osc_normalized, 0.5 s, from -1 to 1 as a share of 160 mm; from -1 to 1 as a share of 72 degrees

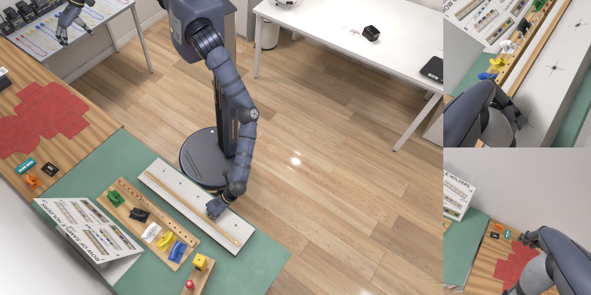R 512 -95 622, 0 0 -100, 98 17 0, 96, tips 15 -12 123, 21 106 124, 4 106 125, -13 107 122, -28 104 102. L 281 625 57, 2 1 -100, -99 12 -2, 0, tips 21 -44 80, 19 -39 120, 6 -44 74, -10 -40 66, -22 -38 60. Base. Camera 470 1151 1444, -23 -50 -84, -88 47 -3

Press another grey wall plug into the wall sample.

[0.000, 0.002, 0.000, 0.000, 0.000, 0.000, -1.00, 0.000, 0.000, 0.000, 0.000, 0.000, 0.000, 0.000, 0.000, 0.000, 0.000, 0.000, 0.000, 0.000, 0.000, 0.000, 0.000, -0.002, 0.179, 0.000, 0.000, 0.000, 1.00, 0.000, 0.000, 0.000, 0.001, -0.003, 0.003, 0.000, 0.000, 0.000, 0.000, 0.000, 0.000, 0.000, 0.000, 0.000, -0.001, 0.000, 0.001]
